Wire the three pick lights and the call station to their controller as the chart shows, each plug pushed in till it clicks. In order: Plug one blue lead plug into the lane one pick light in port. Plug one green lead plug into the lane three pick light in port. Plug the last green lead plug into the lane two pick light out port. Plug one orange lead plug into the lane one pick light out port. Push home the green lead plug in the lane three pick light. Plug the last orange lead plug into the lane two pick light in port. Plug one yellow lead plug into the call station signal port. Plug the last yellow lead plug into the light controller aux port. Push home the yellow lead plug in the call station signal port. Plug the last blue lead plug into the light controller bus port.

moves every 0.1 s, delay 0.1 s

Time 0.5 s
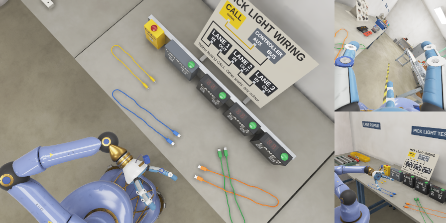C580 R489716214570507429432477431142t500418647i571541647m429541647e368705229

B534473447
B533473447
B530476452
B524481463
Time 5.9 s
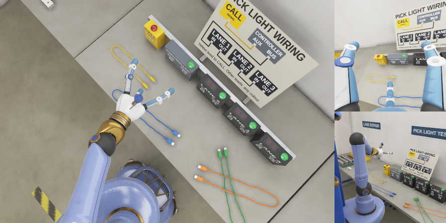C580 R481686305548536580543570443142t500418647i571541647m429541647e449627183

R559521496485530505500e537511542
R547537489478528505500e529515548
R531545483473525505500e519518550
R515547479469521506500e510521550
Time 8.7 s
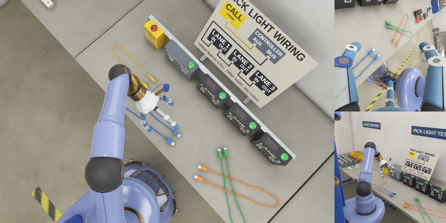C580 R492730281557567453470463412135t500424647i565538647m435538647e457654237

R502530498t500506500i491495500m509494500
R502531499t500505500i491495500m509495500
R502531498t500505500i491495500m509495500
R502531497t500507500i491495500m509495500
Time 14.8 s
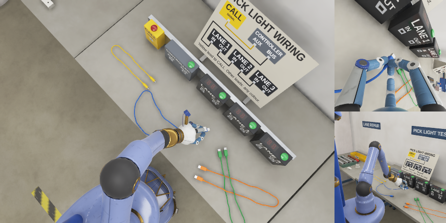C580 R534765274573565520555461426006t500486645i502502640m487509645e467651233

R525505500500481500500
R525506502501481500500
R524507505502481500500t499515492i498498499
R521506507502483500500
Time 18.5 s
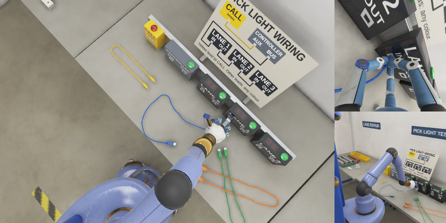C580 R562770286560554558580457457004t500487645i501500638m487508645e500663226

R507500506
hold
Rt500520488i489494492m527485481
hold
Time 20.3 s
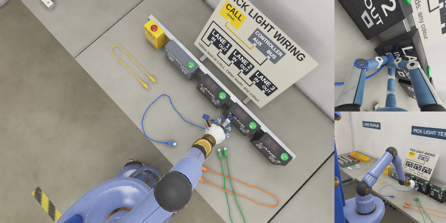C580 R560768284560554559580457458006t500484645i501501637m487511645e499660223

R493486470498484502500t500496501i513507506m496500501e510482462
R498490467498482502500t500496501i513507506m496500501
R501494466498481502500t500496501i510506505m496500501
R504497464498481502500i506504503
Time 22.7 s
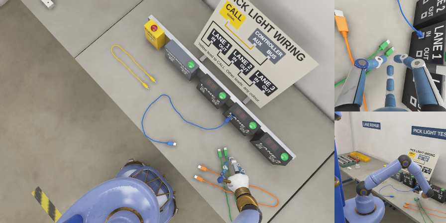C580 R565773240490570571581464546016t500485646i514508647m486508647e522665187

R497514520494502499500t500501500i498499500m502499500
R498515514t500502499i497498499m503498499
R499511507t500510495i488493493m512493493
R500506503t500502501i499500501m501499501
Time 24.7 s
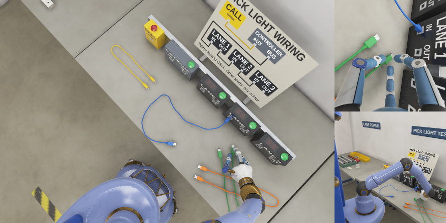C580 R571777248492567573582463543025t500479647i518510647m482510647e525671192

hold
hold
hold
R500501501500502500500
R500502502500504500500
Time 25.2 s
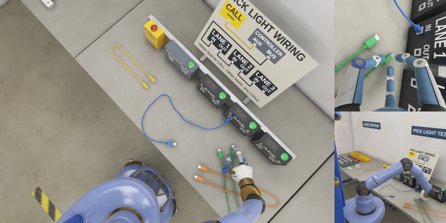C580 R571776248492567574582463543028t500478647i519511647m481511647e526672192

R500504503500506500500
R500506504500508500500
R500507504500508500500
R500507504500506500500
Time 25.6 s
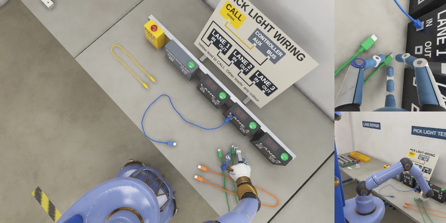C580 R571779250499567574586463535028t500478647i519511647m481511647e525671192

R500505503
R500504501
R500503500
R500503500t500503500i497499500m503498500
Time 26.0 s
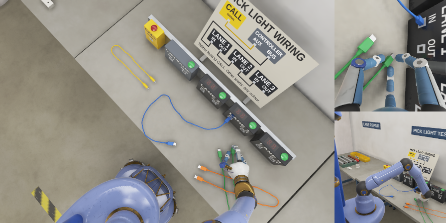C580 R572781251502567574587463531028t500478647i519511647m481511647e526672192

R500503500t500504500i495497500m505497500
Rt500504501m505497500
Rt500504501i495497500m504497500
Rt500499500i498499499m502498499
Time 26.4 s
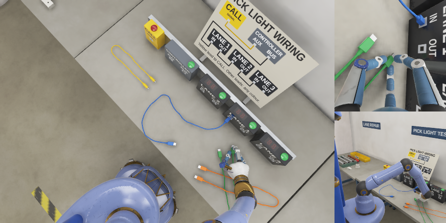C580 R571781251502567574587463531018t500483646i515509647m485509647e526672192

Rt500505497i492495495m510494494
Rt500511494i485491491m517489489
R500501500t500515492i483490489m519487487
Rt500510495i494497496m510489493
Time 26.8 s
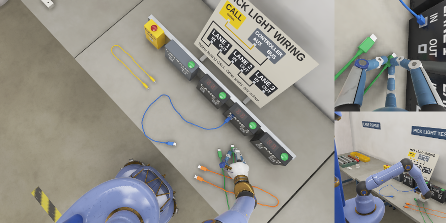C580 R572781251502567574587463531008t500485645i506503642m489509645e526673192

Ri497498498
R500498500m510488493
R500493500500502500500
R500487500500505499500m510487492
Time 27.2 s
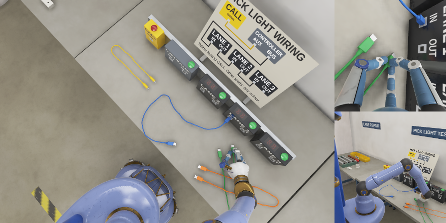C580 R572781251502567574587463531007t500485645i505503641m489509646e526672192

R500482499501509499500i498499499
R501480499501513500500
R503478498501516500500
R505477496500518500500m509486492
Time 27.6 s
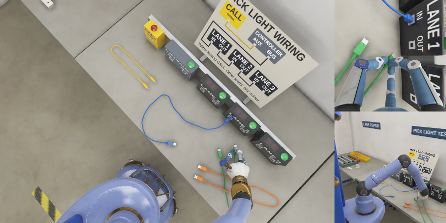C580 R572773251514566574591462517007t500485645i505502641m489509646e522665191

R507478492500519500500
R509483489501519500500
R511492484501519499500i499500500m509485492
R513500485501519499500
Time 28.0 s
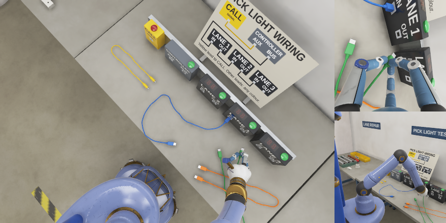C580 R576765247534565568592462490007t500485645i504502641m488509646e515656189

R516508493500519499500t500511494i498500499m510484491
R516512501500517500500t500513494i496498498m512483490
R513510506500514499500t500515492i495497497m514482488
R510506507500510499500i495497497m515481487
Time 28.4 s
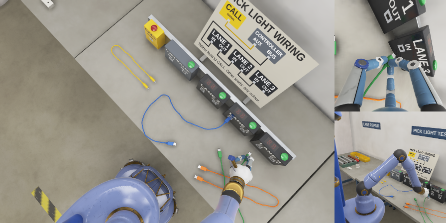C580 R583769244550565557587462467006t500485645i503502640m488508646e515656193

R506504507500506499500
R504502505t500514493i499499500m513483489
R503500503t500512494i504502502m509485491
R501500501500501500500m509485492
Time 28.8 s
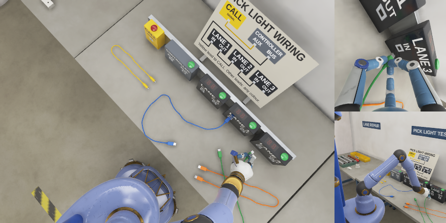C580 R586770246555564553583462460006t500484645i502501640m488507646e515659198

hold
Rt500507497m506491496
hold
hold
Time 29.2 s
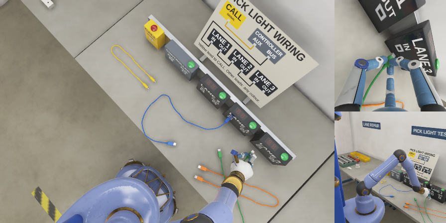C580 R586770246555564553583462460009t500484646i506503642m487508646e514659199

R507500505501501500500t500508496
R512501510502502500500
R512501510502502500500
R508500508
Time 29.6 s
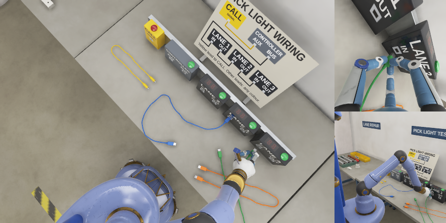C580 R589771249556563553582463458009t500484645i506503642m487508646e516660200

R505500506
R505500505
R505499504
R504499503
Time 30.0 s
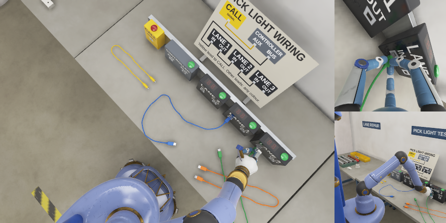C580 R592771252556563553582463457009t500484645i506503642m487508646e517662200

R503499502
R502500502t500508496i499500499m508490494
Rt500510495i497498498m510489493
Rt500511494i495497497m512487491
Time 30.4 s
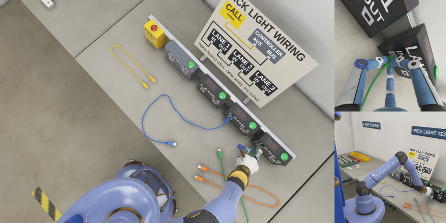C580 R592770252556563553582463457009t500484645i505503641m487508646e517663200

Rt500514493i492495495m515484489
R502500502t500519489i487493490m522481482
R503500503t500521488i487493490m523480481
R504500504
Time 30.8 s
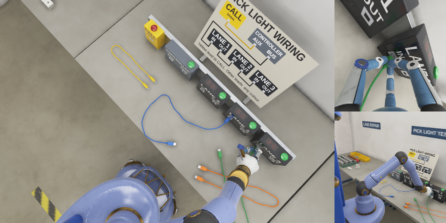C580 R593770252557563553582463457005t500485645i501501639m487507646e517663201

R505500505i490494492
R506500506i491495493
R507501506
R508501507
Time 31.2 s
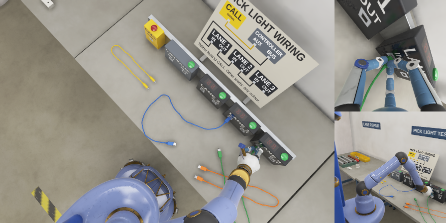C580 R594770253556563553582463457004t500485645i500500638m487507646e517663201

R507501507
R506500507t499522487i492495495m524481480
hold
Rt500521488i490495493m528485480
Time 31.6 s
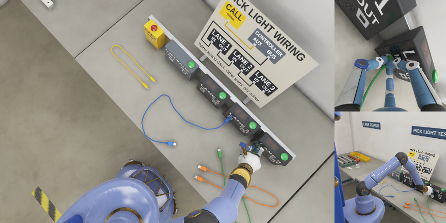C580 R595770254556564553582463457005t500485645i499499637m486506646e518664201

hold
R505501505
R500502500t500520489i494496496m524482481
R496502496t500518490m519482483
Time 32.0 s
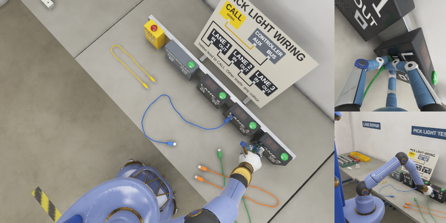C580 R595770255556563553582463457005t500486644i496498635m494511644e518664201

R496501495i496497498m518482484
R496501496t500515491i497497498m516482485
Rt500514492i498498499m514483487
Rt500510496i503501504m507488494
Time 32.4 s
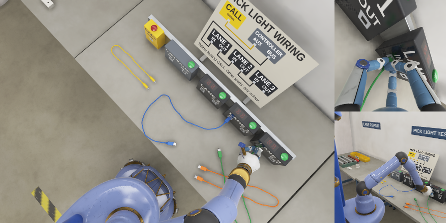C580 R594770254557563553582463457001t500489643i494497633m500508641e517663201

Rt500506498i507504507m502491497
Rt500498501i513508511m494496502
Rt500499500i511507510m496495501
R500501498t500503499i509506509m499493500
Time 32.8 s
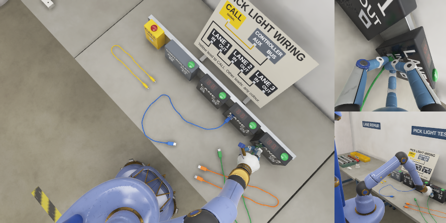C580 R594770254557563553582463457003t500486645i496497636m497509644e517663201

Rt500504499i507505507
Ri507505506m500493499
R500502499t500503499i508506506m498493499
Rt500502499i509507507m498494500
Ri510507507m497494500
Rt500501500i510507508m496495501
R499502498
Rt500501500i510508507m495495501
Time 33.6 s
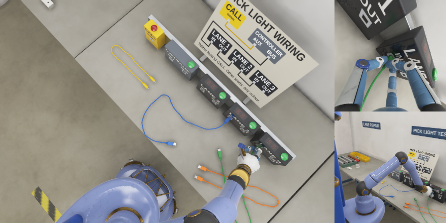C580 R593770253557563553582463457003t500485646i498497639m497510645e517663201

Ri506506504
hold
Ri500503501
hold
R500500500500500500500
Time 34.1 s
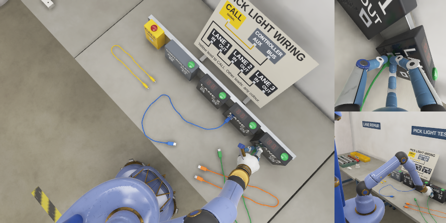C580 R593770253557563553582462457007t500485647i509503646m497509645e517663201

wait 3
Ri499501500m497498501
Rt500500499i501502500m495499501
Rt500497500i505505501m491502502
Rt500495500i509507500m487504502
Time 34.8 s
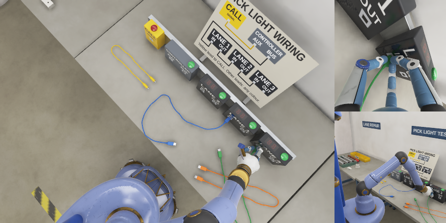C580 R593770253557563553582462457008t500484647i510504646m496508645e517663201

Rt500495500m487504502
Ri506503500m486504503
Rm486501503
Rm494499501
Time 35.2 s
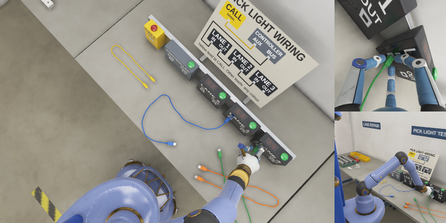C580 R593770253557563553582462457025t500479647i517510646m483512646e517663201

Rm499499500
R498498498i502501500m502499500
R495495495
R492490491500497501500i501501500
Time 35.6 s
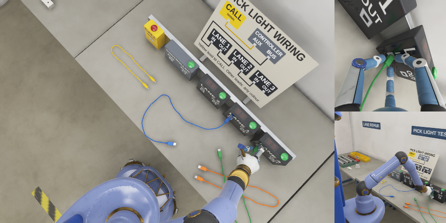C580 R593770253557563553582462457028t500479646i519510646m480511647e517662200

R489487488499493501500
R486486486499488501500i499500500
R483487486500484501500t500499500i501500500m500501500
R482489484500482500500
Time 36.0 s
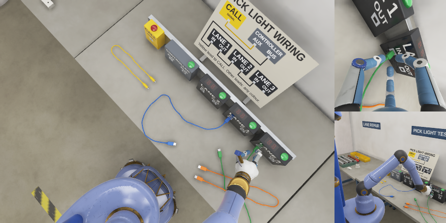C580 R588765248551564558586463465027t500479646i519511646m481511647e516657192

R481492484499481500500t500499500i501500500
R479495485499481501500
R478498485499481501500
R478501485499481501500
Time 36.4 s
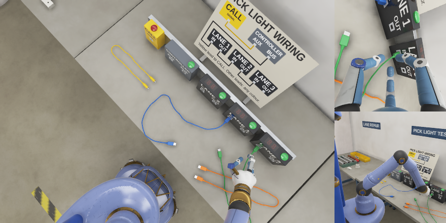C580 R579761241533565569592462492029t500478647i520511646m481512647e515655179

R477503486499481501500
R477505487499481501500
R478507489499481501500
R478510492499481501500
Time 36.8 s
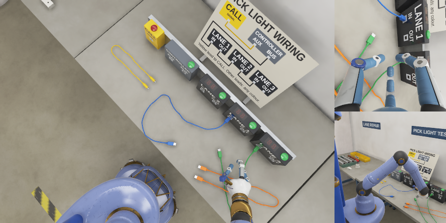C580 R568762235513566574591462518029t500478647i520511646m481512647e515654175

R479514494499481500500
R484515498499483500500
R490513502500487501500
R495510504500492500500
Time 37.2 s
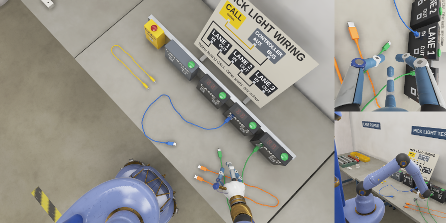C580 R560768233494567574583462541029t500478647i520511646m481512647e519659176

R497508504
R499505503500499500500
hold
hold
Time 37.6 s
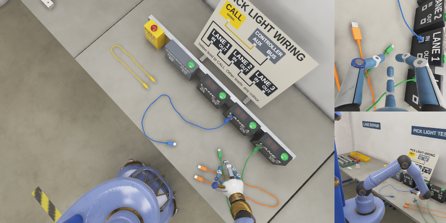C580 R559771235490567574581462545029t500478647i520511646m481512647e521662177

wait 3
R499500501
hold
R499500500
hold
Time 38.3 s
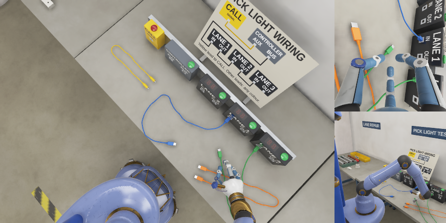C580 R559771235490567574581462545029t500478647i520511646m481512647e521662177

hold
R499501506
R498504512
R496509519
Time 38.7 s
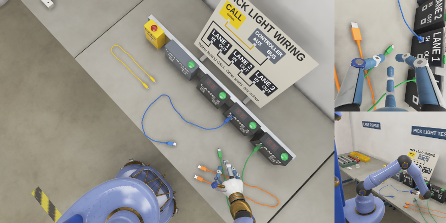C580 R559771236490567574581462545029t500478647i520511646m481512647e521662178

R495514523500499500500
R496517520
R497517514
R498512508
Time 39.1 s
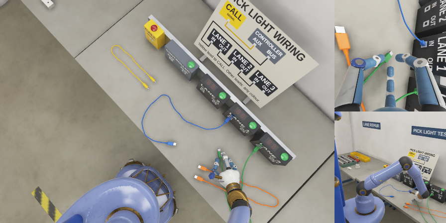C580 R557777244489567574581463546029t500478647i520511646m481512647e524666182

R499507504
R500504501
R500503500t500503500i498499500m503498500
Rt500504500i496498500m505497500
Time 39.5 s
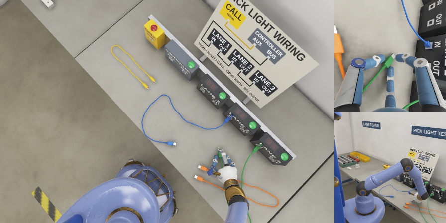C580 R556781247489566574581463546029t500478646i520511646m481512647e526669183

R501502500t500504501i496498500
Rt500504501i496498500m505497500
Rt500501501i496498500m501499500
R500501500i499500500m502498499
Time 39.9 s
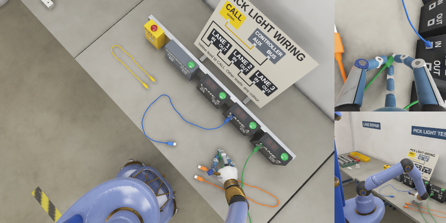C580 R556781247489566574581463546019t500484647i516509647m485510647e526670183

Rt500506497i492496496m510493494
Rt500512493i486492491m517489489
Rt500514492i484491490m519487488
Rt500509496i495497497m510489494
